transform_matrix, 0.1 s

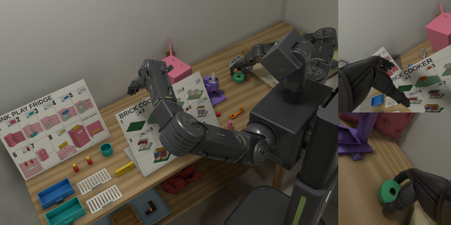R 494 -366 25, 0 0 -100, 100 10 0, 58, tips 13 4 105, 20 74 105, 5 74 105, -8 33 51, -17 33 46. L 507 260 340, 0 0 -100, -100 0 0, 81, tips 13 10 103, 18 -89 104, 3 -90 105, -11 -90 102, -24 -88 86. Base. Camera -266 830 1178, 53 -47 -70, -73 -67 -10
right matrix: -0.098 0.995 -0.003 0.494 0.995 0.098 -0.001 -0.366 -0.001 -0.003 -1.000 0.025; gripper: 0.058; thumb: 0.013 0.004 0.105; index: 0.020 0.074 0.105; middle: 0.005 0.074 0.105; ring: -0.008 0.033 0.051; little: -0.017 0.033 0.046
left matrix: 0.001 -1.000 -0.002 0.507 -1.000 -0.001 0.001 0.260 -0.001 0.002 -1.000 0.340; gripper: 0.081; thumb: 0.013 0.010 0.103; index: 0.018 -0.089 0.104; middle: 0.003 -0.090 0.105; ring: -0.011 -0.090 0.102; little: -0.024 -0.088 0.086
base: 0.000 0.000 0.000

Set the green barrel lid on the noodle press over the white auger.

right matrix: -0.098 0.995 -0.003 0.494 0.995 0.098 -0.002 -0.366 -0.001 -0.003 -1.000 0.035; gripper: 0.043; thumb: 0.013 0.019 0.104; index: 0.019 0.064 0.105; middle: 0.005 0.068 0.104; ring: -0.009 0.033 0.049; little: -0.017 0.033 0.044
left matrix: 0.001 -1.000 -0.001 0.507 -1.000 -0.001 0.001 0.260 -0.001 0.001 -1.000 0.340
